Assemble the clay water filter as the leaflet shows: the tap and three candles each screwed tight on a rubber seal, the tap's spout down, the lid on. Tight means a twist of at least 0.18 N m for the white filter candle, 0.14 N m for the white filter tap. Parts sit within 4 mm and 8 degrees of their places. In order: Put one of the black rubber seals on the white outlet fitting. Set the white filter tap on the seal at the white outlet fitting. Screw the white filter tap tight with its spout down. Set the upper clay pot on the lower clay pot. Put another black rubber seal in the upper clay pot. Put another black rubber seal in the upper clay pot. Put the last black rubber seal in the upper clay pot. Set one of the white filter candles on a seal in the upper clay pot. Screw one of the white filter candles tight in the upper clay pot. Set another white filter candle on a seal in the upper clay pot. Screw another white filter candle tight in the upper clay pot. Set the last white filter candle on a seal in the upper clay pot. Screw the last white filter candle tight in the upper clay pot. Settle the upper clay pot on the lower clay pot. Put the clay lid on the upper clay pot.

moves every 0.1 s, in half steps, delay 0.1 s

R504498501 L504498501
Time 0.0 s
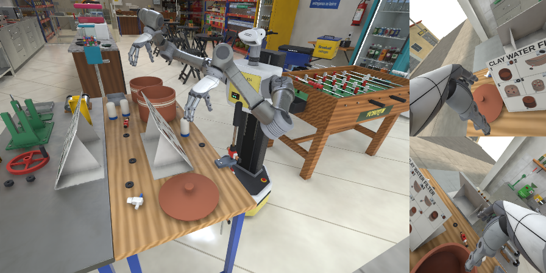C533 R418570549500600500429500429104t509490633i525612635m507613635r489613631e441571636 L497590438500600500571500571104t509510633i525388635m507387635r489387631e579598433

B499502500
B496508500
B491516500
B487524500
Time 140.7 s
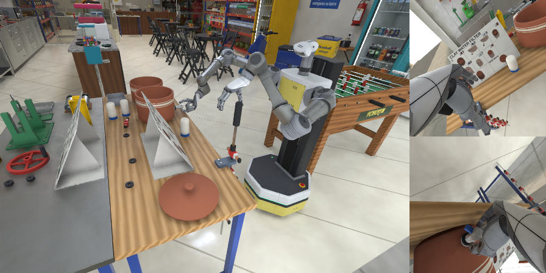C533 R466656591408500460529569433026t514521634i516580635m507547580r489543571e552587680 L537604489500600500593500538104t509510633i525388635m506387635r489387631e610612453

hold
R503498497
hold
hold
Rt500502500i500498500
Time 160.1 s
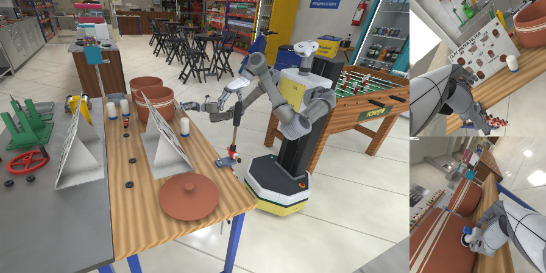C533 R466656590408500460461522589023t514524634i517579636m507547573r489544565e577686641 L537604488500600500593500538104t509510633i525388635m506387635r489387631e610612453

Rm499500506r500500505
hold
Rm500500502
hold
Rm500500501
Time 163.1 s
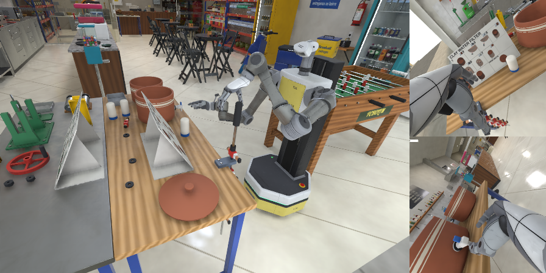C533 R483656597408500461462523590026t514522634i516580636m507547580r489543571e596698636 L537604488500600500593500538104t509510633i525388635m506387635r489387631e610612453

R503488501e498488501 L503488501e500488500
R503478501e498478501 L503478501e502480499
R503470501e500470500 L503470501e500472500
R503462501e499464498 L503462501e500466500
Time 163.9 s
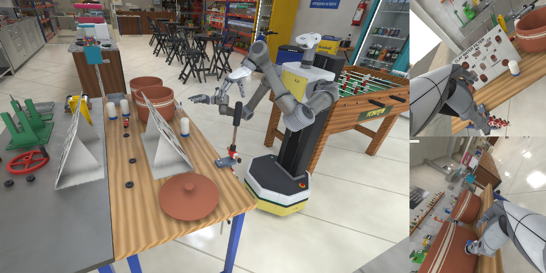C533 R483642597408500461462523590026t514522634i516580636m507547580r489543571e596687636 L537591488500600500593500538104t509510633i525388635m506387635r489387631e610600453

R502454499e497458497 L503456501e498460501
R502456499e497458499 L503458501e498460501
R503460501e500458500 L503460501e500462500
R503458501e500458500 L503458501e500460500
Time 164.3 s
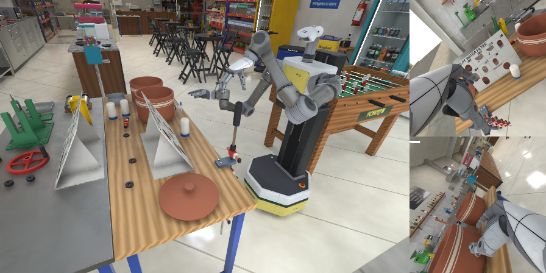C533 R483633597408500461462523590026t514522634i516580636m507547580r489543571e595678636 L537581488500600500593500538104t509510633i525388635m506387635r489387631e610591453

R503456501e497458499 L503456501e498460501
R501458502e497458499 L503458501e498462501
R501456502e497458499 L503456501e498460501
R502458499e497458499 L503458501e500460500
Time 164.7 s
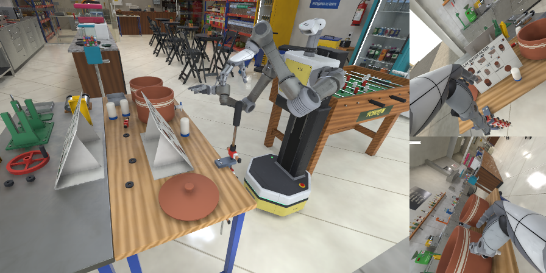C533 R483624598408500461462523590026t514522634i516580636m507547580r489543571e595669636 L537572488500600500593500538104t509510633i525388635m506387635r489387631e610582453

R502456499e497458499 L503456501e498460501
R503458501e497458499 L503458501e498462501
R503456501e497458499 L503458501e498460501
R503458501e499458498 L503460501e500462500
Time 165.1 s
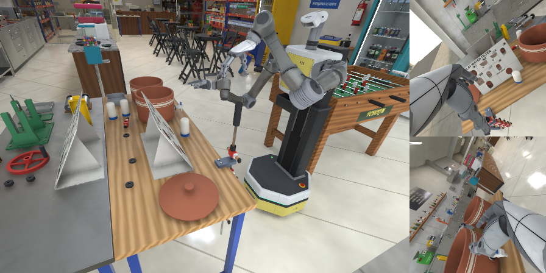C533 R483615597408500461462523590026t514522634i516580636m507547580r489543571e595659636 L537563488500600500593500538104t509510633i525388635m506387635r489387631e609573453

R503458501e499458498 L502458499e500460500
R503458501e497458499 L502458499e498460501
R502458499e497458499 L503458501e498460501
R502456499e497458499 L503456503e498460501
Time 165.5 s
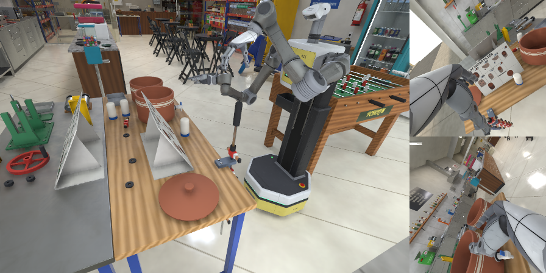C533 R483606598408500461462523590026t514522634i516580636m507547580r489543571e596651636 L537555488500600500593500538104t509510633i525388635m506387635r489387631e610564453

R503456501e497458499 L503456501e498460501
R503456501e497458499 L503456501e498460501
R501458502e497458499 L503458501e498460501
R501458502e497458499 L503458501e498460501
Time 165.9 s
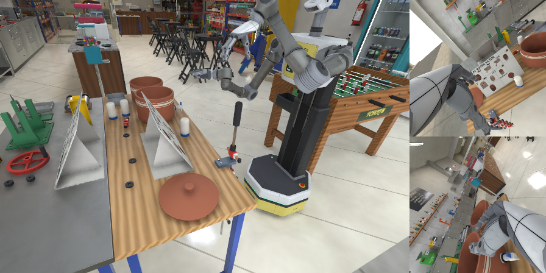C533 R483597597408500461462523590026t514522634i516580636m507547580r489543571e596641636 L537545488500600500593500538104t509510633i525388635m506387635r489387631e610555453

R503462501e498458501 L503460501e500462500
R503468501e503460501 L503468501e502468499
R503476501e503468501 L503478501e502478499
R502486499e498482501 L503486501
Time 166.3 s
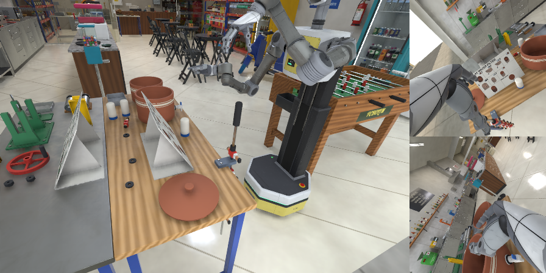C533 R483589598408500461462523590026t514522634i516580636m507547580r489543571e596633636 L537538488500600500593500538104t509510633i525388635m506387635r489387631e610546453

R502494499e496494499
Re495500498
hold
hold
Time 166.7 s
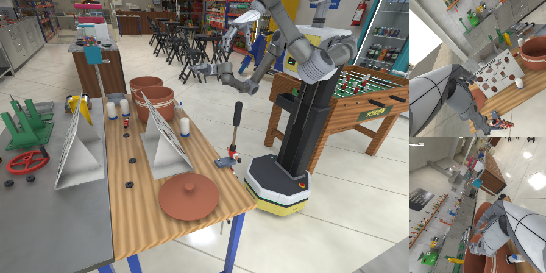C533 R483589597408500461462523590026t514522634i516580636m507547580r489543571e596631636 L537537488500600500593500538104t509510633i525388635m506387635r489387631e610545453

hold
B501499500
B503496500
B507490500
B512483500
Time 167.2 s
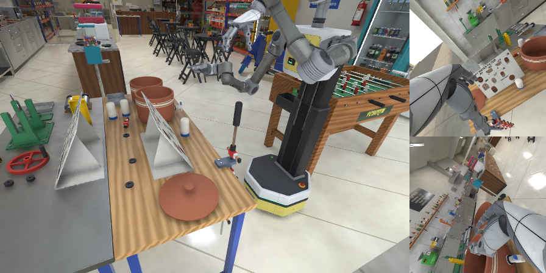C533 R482588598408500461462523590026t514522634i516580636m507547580r489543571e595631637 L537537489500600500593500538104t509510633i525388635m506387635r489387631e609545453

B517477500
B521472500
B524467500
B528462500
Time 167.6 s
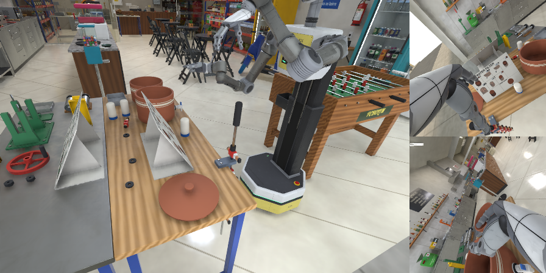C533 R472588604408500461462523590026t514522634i516580636m507547580r489543571e585631643 L526537495500600500593500538104t509510633i525388635m506387635r489387631e599545459

B531457500
B534453500
B537450500
B539447500
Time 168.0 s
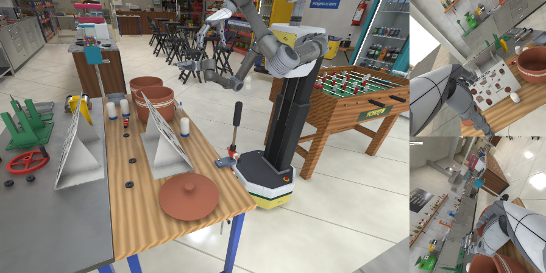C533 R453588616408500461462523590026t514522634i516580636m507547580r489543571e566631655 L507537506500600500593500538104t509510633i525388635m506387635r489387631e580545471

B540445500
B541444500
B542443500
B543443500
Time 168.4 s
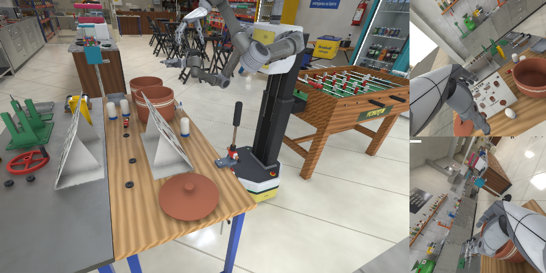C533 R427589631408500461462523590026t514522634i516580636m507547580r489543571e541631670 L482537522500600500593500538104t509510633i525388635m506387635r489387631e555545487

B542443500
B541444500
B540446500
B538449500
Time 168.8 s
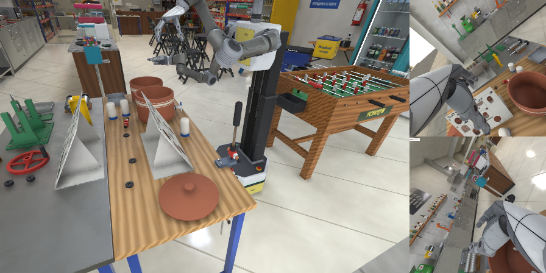C533 R401589647408500461462523590026t514522634i516580636m507547580r489543571e515631687 L455537539500600500593500538104t509510633i525388635m506387635r489387631e528545503

B535452500
B533455500
B530459500
B526464500
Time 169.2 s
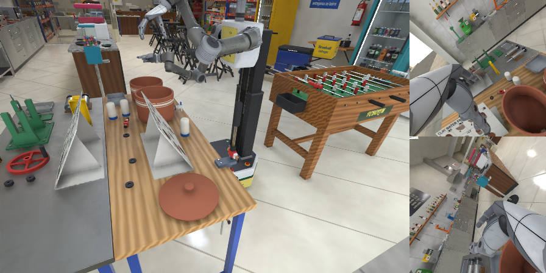C533 R378589662408500461462523590026t514522634i516580636m507547580r489543571e492631700 L433537553500600500593500538104t509510633i525388635m506387635r489387631e506545517

B522469500
B519475500
B515481500
B510486500
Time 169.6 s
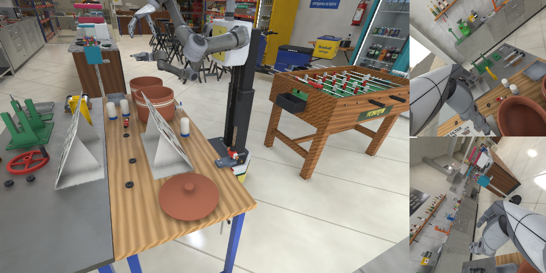C533 R363589671408500461462523589026t514522634i516580636m507547580r489543571e477631709 L418537562500600500593500538104t509510633i525388635m507387635r489387631e491545526

B505492500
hold
hold
hold
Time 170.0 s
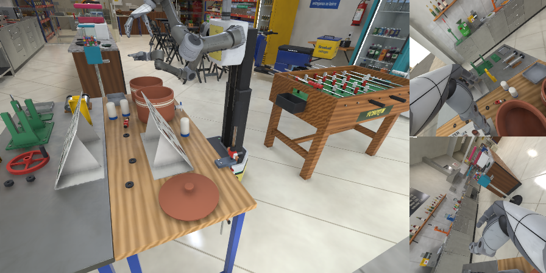C533 R359589673408500461462523590026t514522634i516580636m507547580r489543571e473631712 L414537564500600500593500538104t509510633i525388635m506387635r489387631e487545528

hold
hold
hold
hold
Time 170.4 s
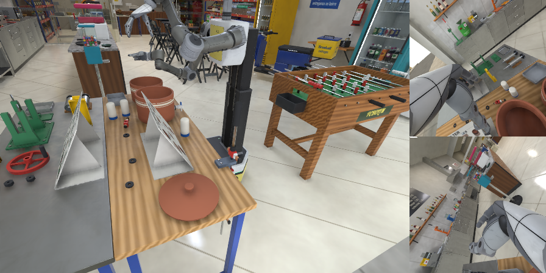C533 R360588673408500461462523590026t514522634i516580636m507547580r489543571e473631712 L414537564500600500593500538104t509510633i525388635m506387635r489387631e487545528

hold
hold
hold
hold
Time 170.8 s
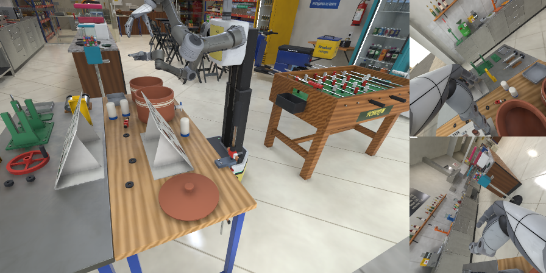C533 R360588673408500461462523590026t514522634i516580636m507547580r489543571e473631712 L414537564500600500593500538104t509510633i525388635m506387635r489387631e487545528

Lr500507501
Lr499535497
Li501500500r500565471
Lr500559449
Lr503532445
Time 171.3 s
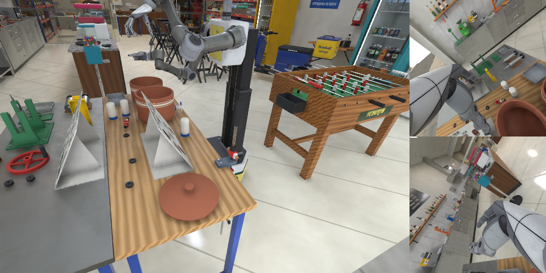C533 R360588673408500461462523590026t514522634i516580636m507547580r489543571e473631712 L414537564500600500593500538104t509510633i525388635m506387635r486439618e487545528

Lr502507466
hold
hold
Rt500499500i500501500m500500501
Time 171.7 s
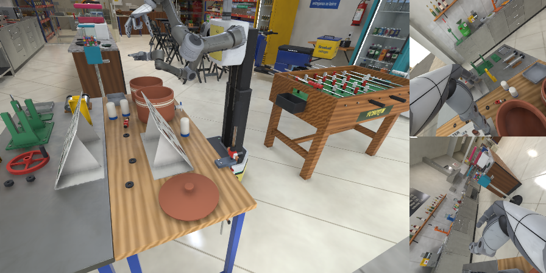C533 R360588673408500461462523590026t514522634i516580636m507547580r489543571e473631712 L414537564500600500593500538104t509510633i526388635m506387635r490457572e487545528

Rt499494501i501508501m500502507
Rt497483502i501519502m499512534
Rt496474500i504526500m499542551
Rt496475498i506520499m498556545
Rt498484497i505514497m501549522
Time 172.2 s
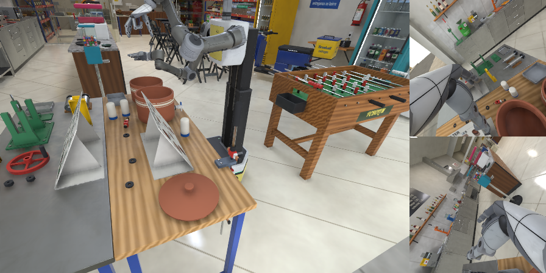C533 R360588673408500461462523590069t510501636i519603637m505569624r489543571e473631712 L414537564500600500593500538104t509510633i526388635m506387635r490457572e487545528

Ri505506498m502530504
Rm502514500
hold
R503498501503498501500t500503501i501501500m500494500 L501502504500502500500t501495501i500504501m500503500
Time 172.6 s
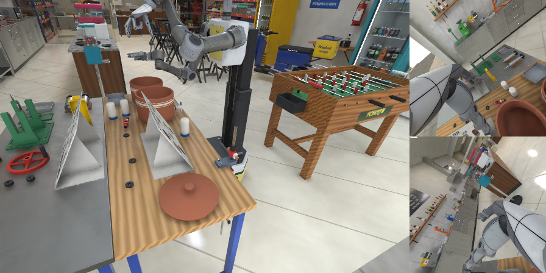C533 R360588673408500461462523590103t509490633i525608636m507611635r489543571e473631712 L414537564500600500593500538104t509510633i526388635m506387635r490457572e487545528

R505500502505494502500t501507501i501498499m500488500 L500510511500508500500t501492501i500507501m500507500e508502493
R508504505513486506500t502510501i501495499m500488500 L497526520500520500500t502489500i500510500m500510500e516504486
R514510508522474509500t502511500i500492499m500490500e524502559 L495546532500532500500t502489500i500510500m500511500e524504478
R518512508533464514500t501509500i500491500m500491500e533502578 L491564546500544500500t502490500i500510500m500511500e525516480
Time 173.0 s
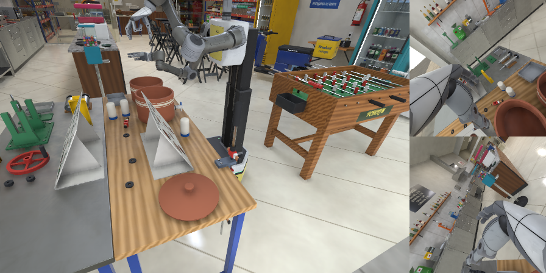C533 R361589673411500454454515588087t510499634i526604636m507600635r489543571e474631717 L413541567500600500596500527088t510500634i526397636m506396635r490457572e489545527

R521516510540458517500t501509500i500490500m500490500 L488578555501554502500t502491500i500510500m500511500e514542493
R521518511545452518500t501509500i500489500m500489500 L484586561503558501500t502490500i500510500m500511500
R521518511547450517500t502509500i500489500m500489500 L482592562503560501500t502489500i500510500m500511500
R523518511545450518500t501509500i500490500m500495500 L482592562503562501500t502490500i500510500m500511500
